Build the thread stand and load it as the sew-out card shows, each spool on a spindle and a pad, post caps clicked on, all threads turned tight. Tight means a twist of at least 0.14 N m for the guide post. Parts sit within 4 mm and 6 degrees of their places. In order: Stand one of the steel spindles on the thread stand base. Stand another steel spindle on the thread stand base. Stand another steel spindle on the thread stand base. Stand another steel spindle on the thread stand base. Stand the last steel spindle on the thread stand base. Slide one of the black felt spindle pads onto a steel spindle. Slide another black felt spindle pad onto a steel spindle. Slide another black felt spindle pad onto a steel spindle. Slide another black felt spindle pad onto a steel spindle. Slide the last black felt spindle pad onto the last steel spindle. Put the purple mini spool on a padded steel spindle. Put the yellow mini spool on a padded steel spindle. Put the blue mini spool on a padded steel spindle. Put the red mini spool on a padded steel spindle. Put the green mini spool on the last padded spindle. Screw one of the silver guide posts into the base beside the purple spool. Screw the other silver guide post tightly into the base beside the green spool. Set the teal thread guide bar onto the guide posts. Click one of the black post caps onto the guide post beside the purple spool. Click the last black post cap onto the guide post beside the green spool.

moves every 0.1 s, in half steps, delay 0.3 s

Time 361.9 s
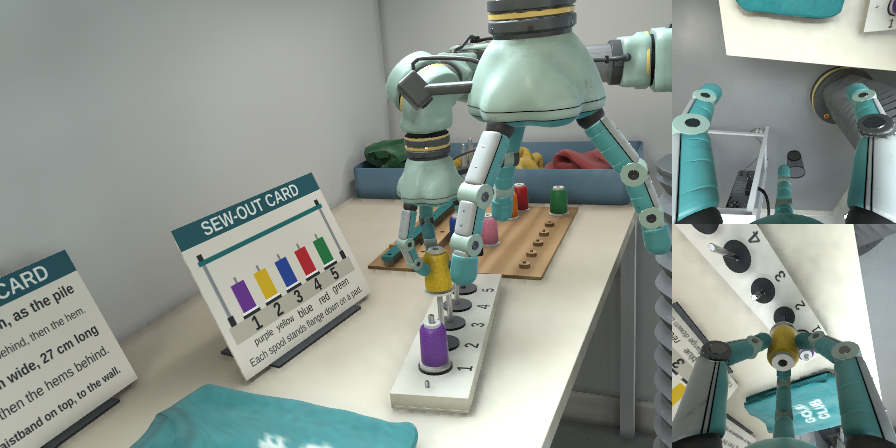C517 R522589487500600500510500400031t500475646i520511646m480511646e551533551 L531546383500600500487500599142t500582647i571459647m429459647e596505362

R502552502
R502564502
R504564503
R502554502
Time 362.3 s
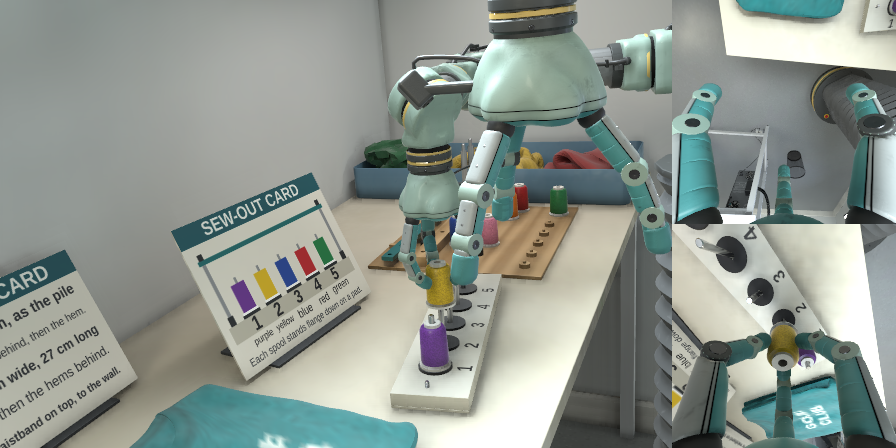C517 R522595486500600500510500400031t500475646i520511646m480511646e551536551 L531546383500600500487500599142t500582647i571459647m429459647e596505362

R502540502
R502524502t500509496i492493496m509495497
R504514503
hold
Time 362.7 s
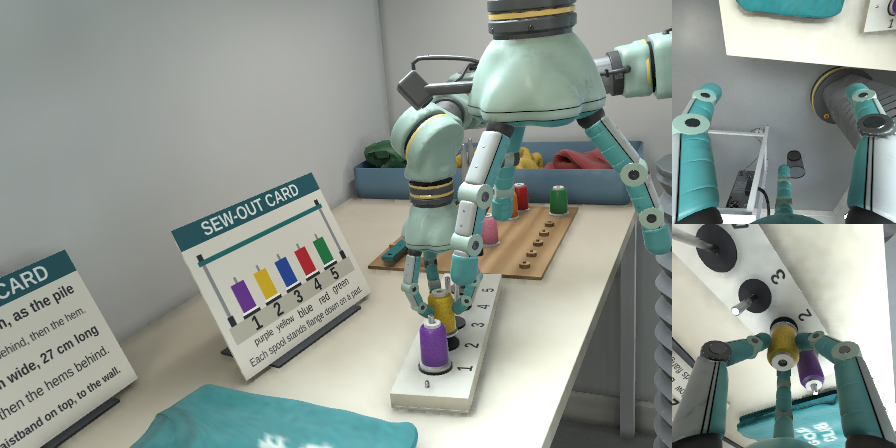C517 R522606486500600500510500400031t500475646i520511646m480511646e551543551 L531546383500600500487500599142t500582647i571459647m429459647e596505362

hold
hold
R502496500t500507497i493495497m506496497
R502492500t500502499i498498499m502499499
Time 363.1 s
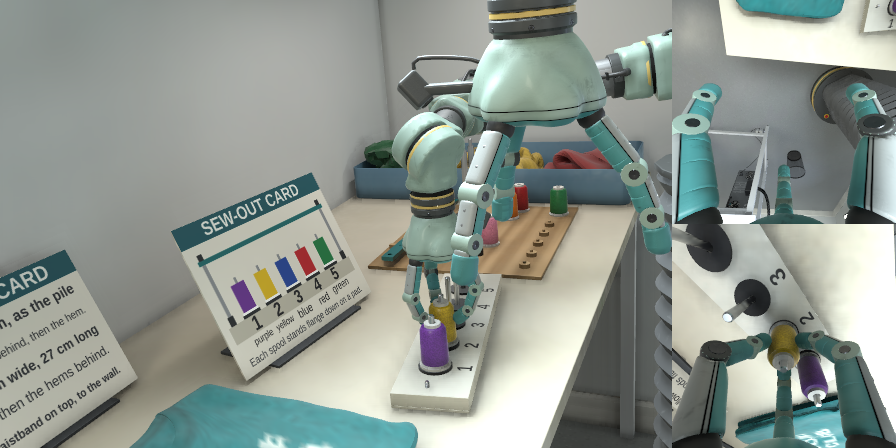C517 R522608486500600500510500400031t500475646i521511646m480512646e552546551 L531546383500600500487500599142t500582647i571459647m429459647e596505362

R502476502t500499500i501500500m499500500
R501458504t500498500i502501500m498501500
R504434515500502500500t500497500i503502500m497502500
R509422534500504500500t500497500i503502500m497502500
R516436569500510500500i504502500m496502500
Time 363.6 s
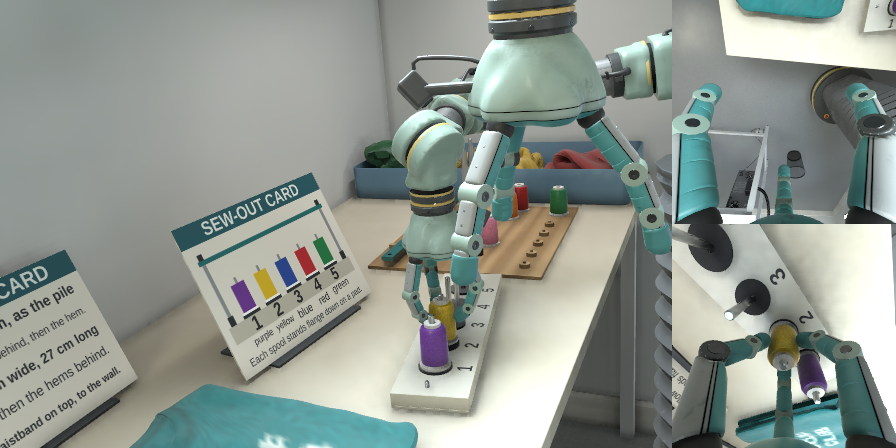C517 R522607486500600500510500400034t500474646i522512646m479512646e552545550 L531546383500600500487500599142t500582647i571459647m429459647e596505362

R523462604500514500500i503502500
R528484627500520500500t500499500
R531494636500522500500m498501500
R531498636500524500500t500499501i500501500
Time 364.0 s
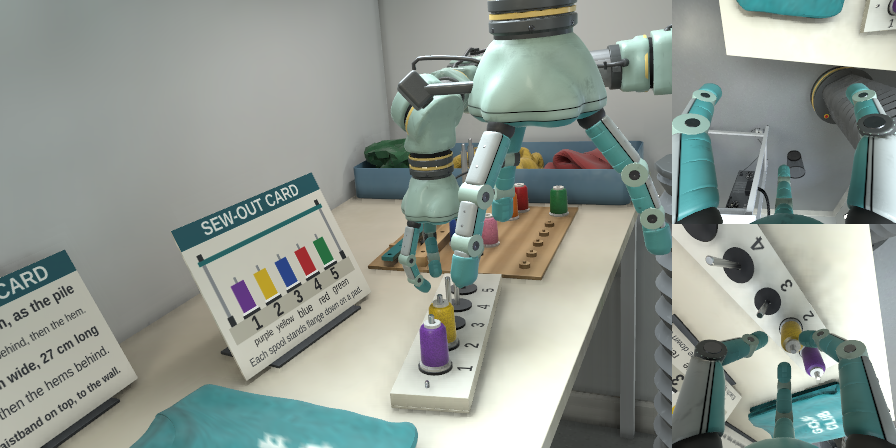C517 R523596491500600500507500400041t500471646i525513646m476514646e552538556 L531547383500600500487500599142t500582647i571459647m429459647e596505362

R531498634500524500500
R531498634500524498500
R531498634500524498500
R531498634500526498500
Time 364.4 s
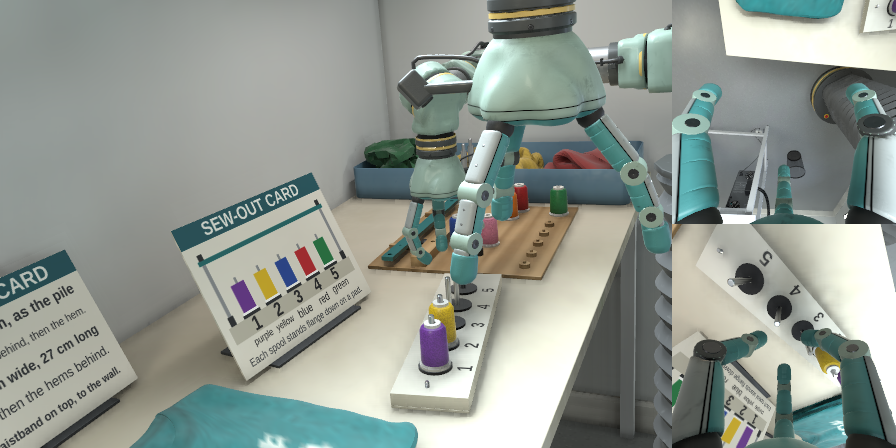C517 R528595516499600500493500400045t500469646i527515646m473516646e560537576 L531546383500600500487500599142t500582647i571459647m429459647e596505362

R529498634500526500500
R529496634500526500500
R529496634502526500500
R531496634502526500500
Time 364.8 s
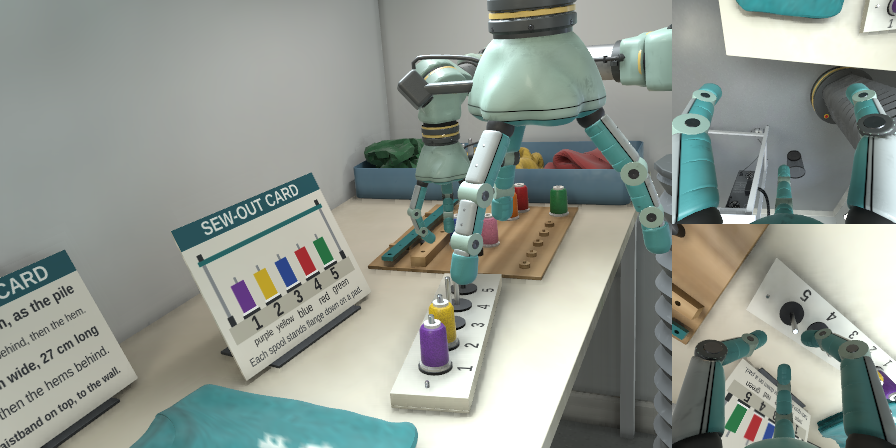C517 R533595539500600500478500402046t500469647i527515646m473516646e573538594 L531546383500600500487500599142t500582647i571459647m429459647e596505362

R531498634502526500500
R531498634500526500500
R529498634500526500500
R529500634500524500500
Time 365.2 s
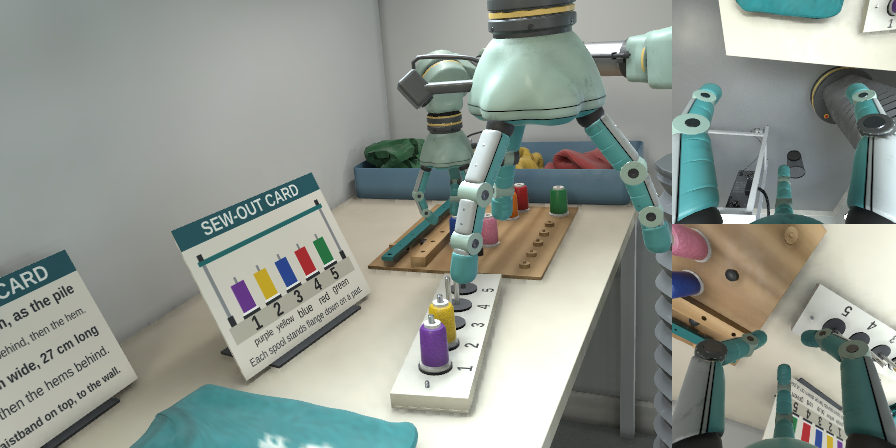C517 R537595562500600500464500407046t500469647i527515646m473516646e588537608 L531546384500600500487500599142t500582647i571459647m429459647e596505362

R529502632502522500500
R529516621502518500500
R525528605502516500500
R518538571
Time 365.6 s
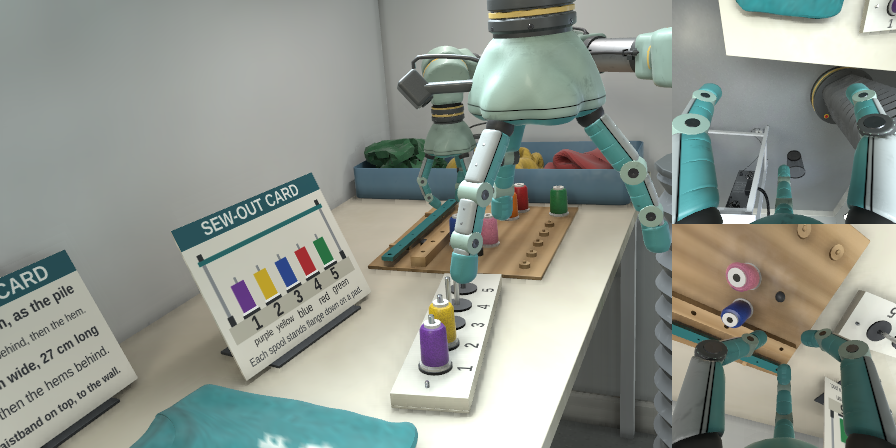C517 R542595585500600499450499413046t500469647i527515646m473516646e604537616 L531546384500600500487500599142t500582647i571459647m429459647e596505362

R510538540
R506526515
R504512503
hold
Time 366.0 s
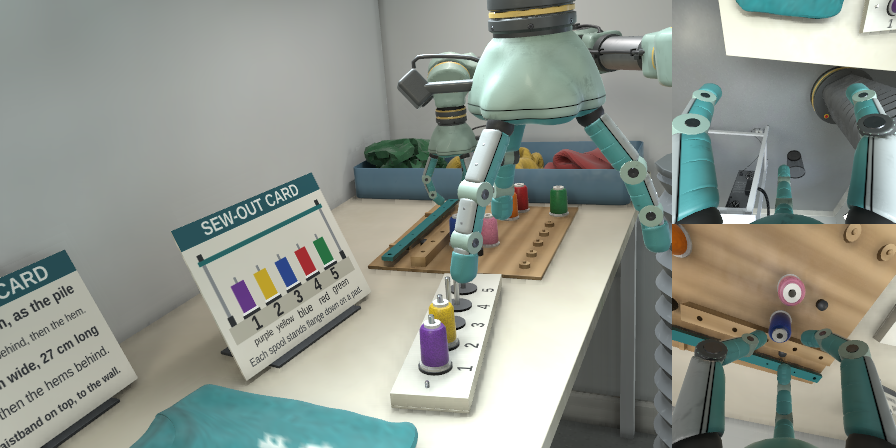C517 R545600602500600500443500418046t500469647i527515646m473516646e614537620 L531546384500600500487500599142t500582647i571459647m429459647e596505362

hold
hold
hold
hold
R501496496
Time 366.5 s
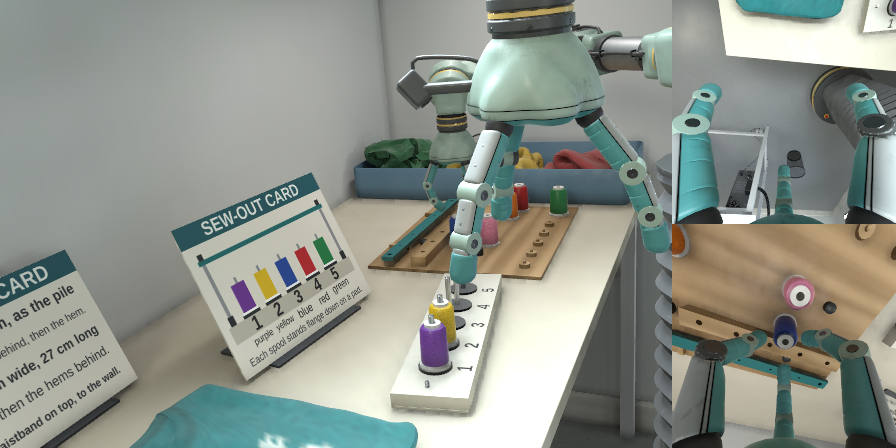C517 R546603603500600500443500418046t500469647i527515646m473516646e614537620 L531546384500600500487500599142t500582647i571459647m429459647e596505362

R501496494
hold
hold
R502496498
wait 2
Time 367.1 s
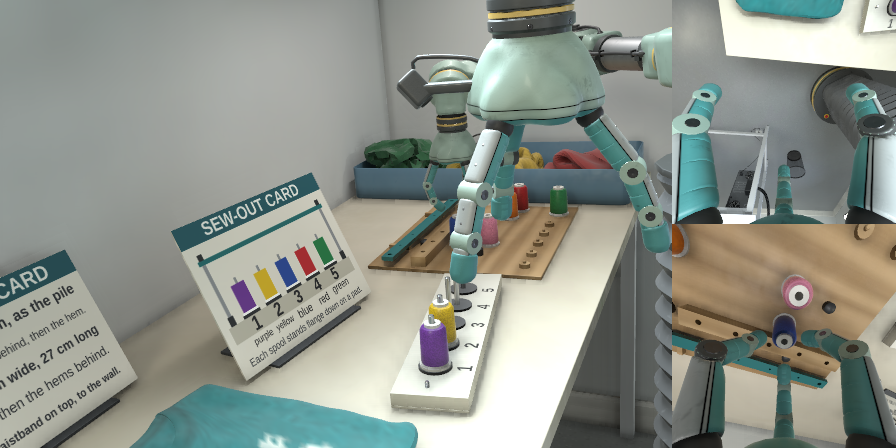C517 R546603603500600500443500418046t500469647i527515646m473516646e614538620 L531546384500600500487500599142t500582647i571459647m429459647e596505362

R502508498
R502522498
R502536498
R502544498
R502542498
R502534498
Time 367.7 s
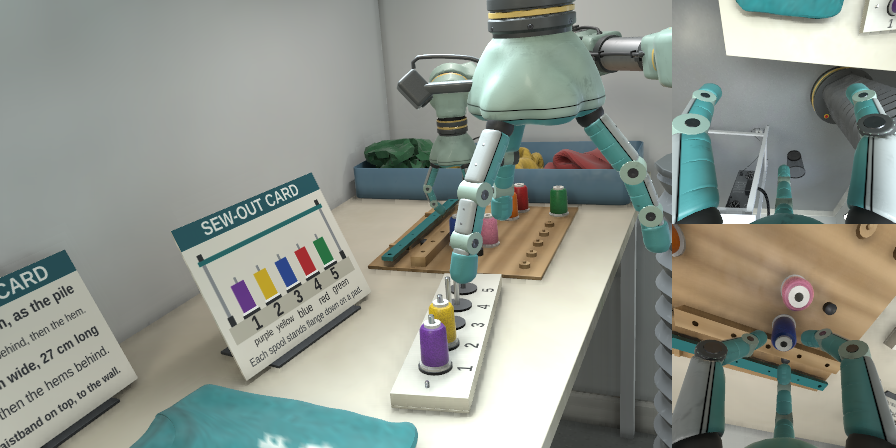C517 R546605602500600500443500418046t500469647i527515646m473516646e614538620 L531546384500600500487500599142t500582647i571459647m429459647e596505362

R502518498
hold
R502500498
hold
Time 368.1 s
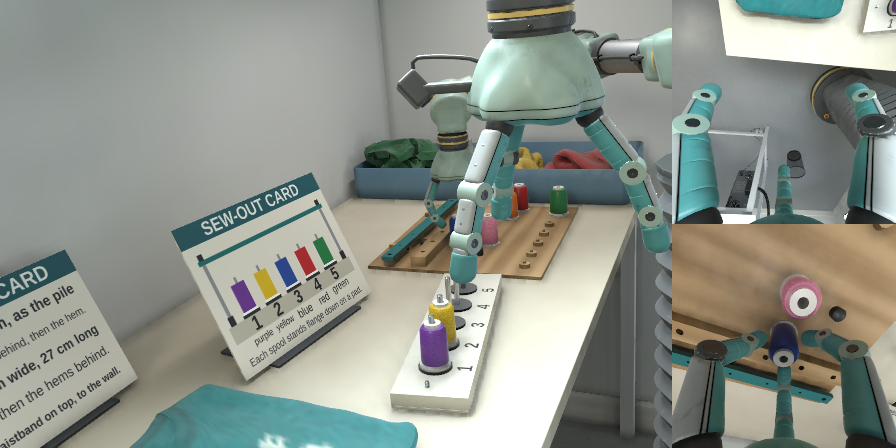C517 R546612602500600500443500418046t500469647i527515646m473516646e613539620 L531546384500600500487500599142t500582647i571459647m429459647e596505362

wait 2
Rt500506500i496498500m504498500
hold
Rt500506500i496498500m504498500
Rt500506500i496498500m504498500
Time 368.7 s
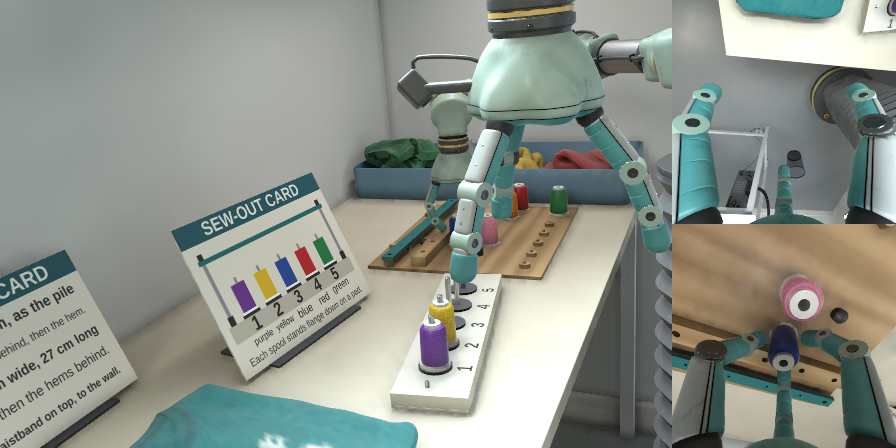C517 R546613602500600500443500418045t500469647i527515646m473516646e613540620 L531546384500600500487500599142t500582647i571459647m429459647e596505362

Rt500506500i496498500m504497500
Rt500501500i496497500m501499500
Rt500503498i497498498m503498498
Rt500507497i493495497m508495497
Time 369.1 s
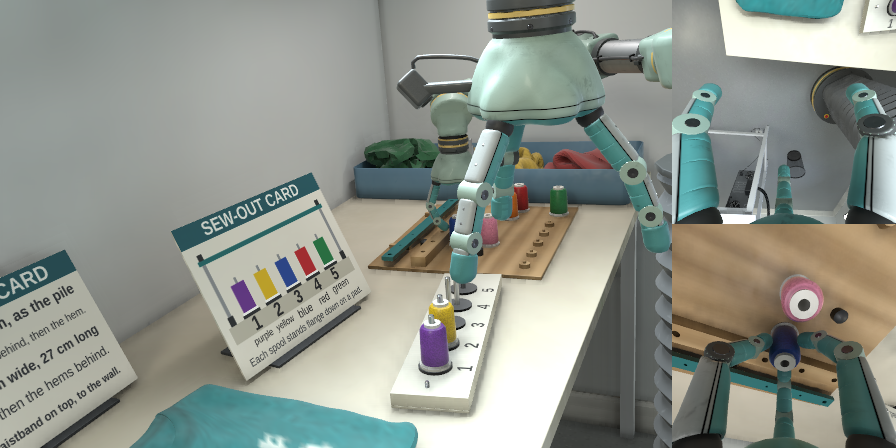C517 R546613602500600500443500418034t500477647i522513647m477514647e613540620 L531546384500600500487500599142t500582647i571459647m429459647e596505362

Rt500510496i489494495m512493495
hold
hold
R502498498
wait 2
R501488496
R500474488
R495458465500494500500
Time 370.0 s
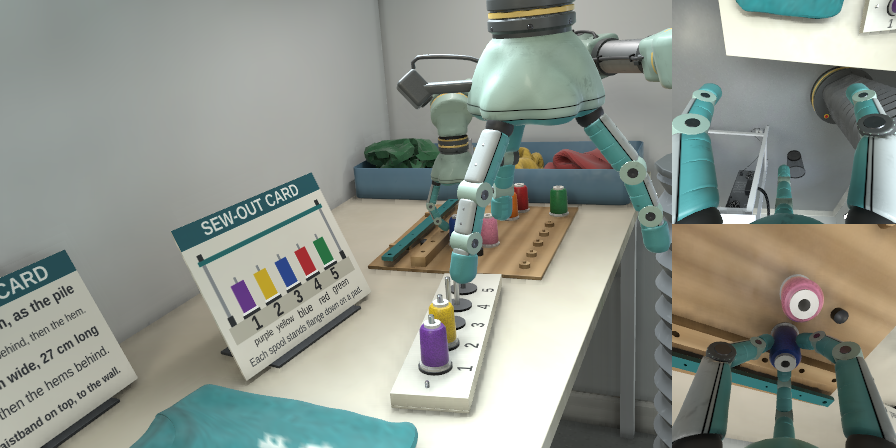C517 R546613602500600500443500418031t500478647i521512646m478513646e613540620 L531546384500600500487500599142t500582647i571459647m429459647e596505362

R490448432500488500500e471490492
R484444403500484500500
R479444384500480500500
R478448373500476500500
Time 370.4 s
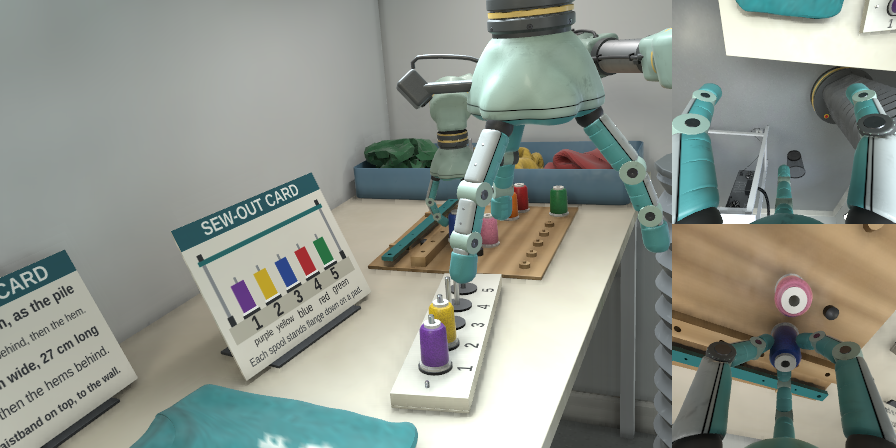C517 R545609599500600500444500417031t500478647i521512646m478513646e613539620 L531546384500600500487500599142t500582647i571459647m429459647e596505362

R478448372500474500500
R478448372500474500500
R478446372500472500500
R478446372498472500500e407482442
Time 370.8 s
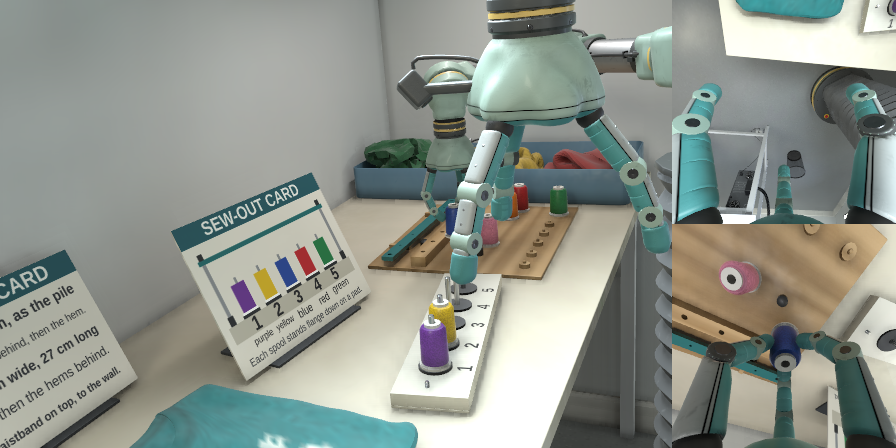C517 R542602583500600500453500412031t500478647i521512646m478513646e604538617 L531546384500600500487500599142t500582647i571459647m429459647e596505362

R479446370498470500500e407478432
R478448372500470500500e408474426
R478448372500470500500e409472418
R478448372500472500500
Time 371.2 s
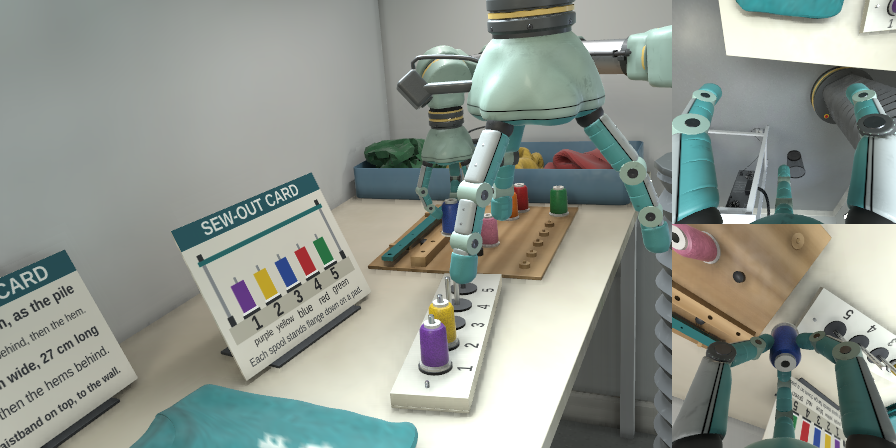C517 R537592558500600500470500405031t500478647i521512646m478513646e590536609 L531546384500600500487500599142t500582647i571459647m429459647e596505362

R478448372498472500500
R478446372498474500500
R478448373498474500500
R480450376500476500500
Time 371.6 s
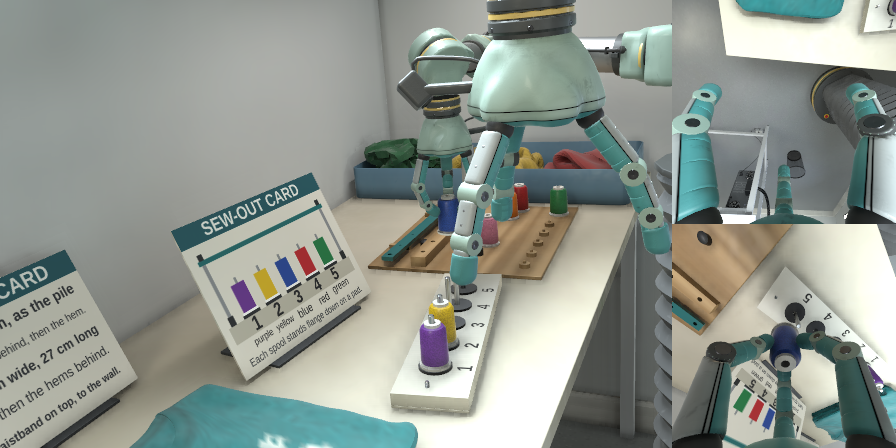C517 R534585539500600500485500401031t500478647i521512646m478513646e575532596 L531547383500600500487500599142t500582647i571459647m429459647e596505362

R481452382500478502500
R485464399500484502500
R488482428500488502500
R494496459
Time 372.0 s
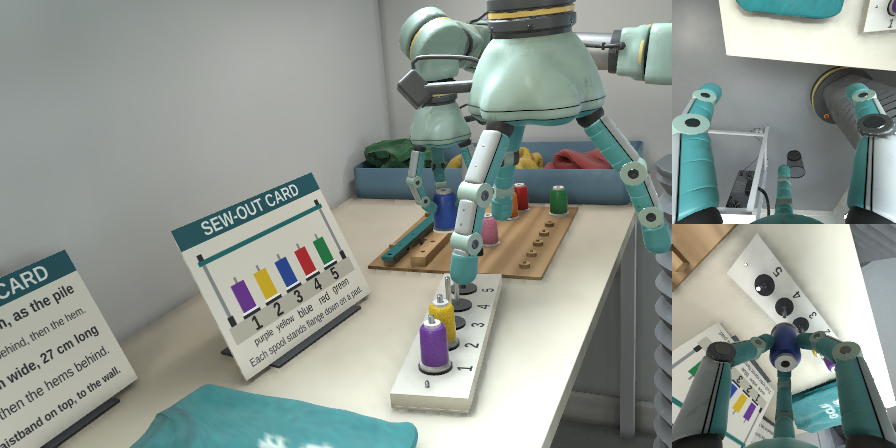C517 R529575514501600500502500400031t500478647i521512646m478513646e562526579 L531546383500600500487500599142t500582647i571459647m429459647e596505362

R498502484
hold
R502498500498500500500
hold
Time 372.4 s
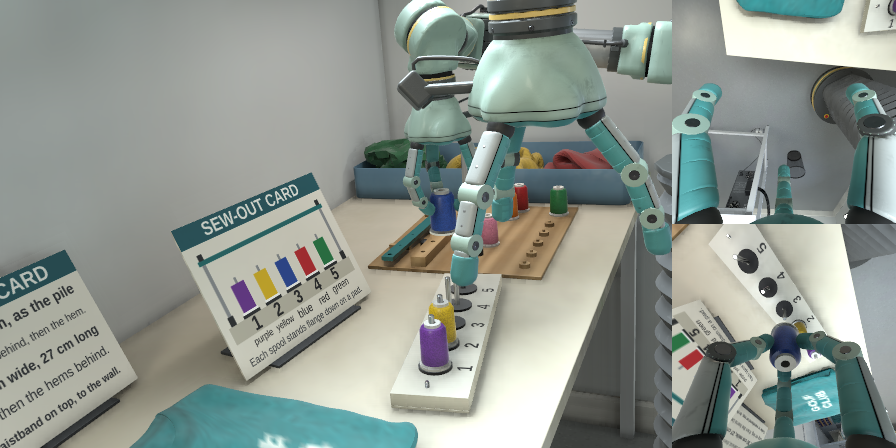C517 R527572502500600500509500400031t500478647i521512646m478513646e557522566 L531547383500600500487500599142t500582647i571459647m429459647e596505362

hold
hold
hold
R503498505
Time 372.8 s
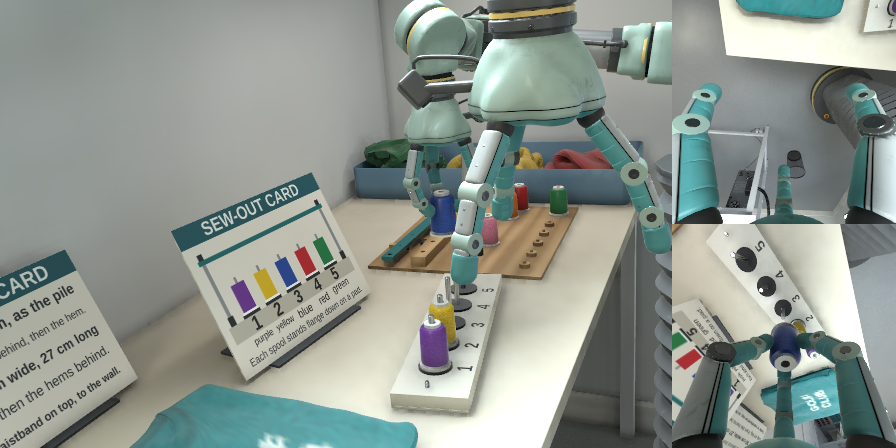C517 R527573502500600500509500400031t500478647i521512646m478513646e556523565 L531546383500600500487500599142t500582647i571459647m429459647e596505362

R503498507
hold
hold
hold
R504516503
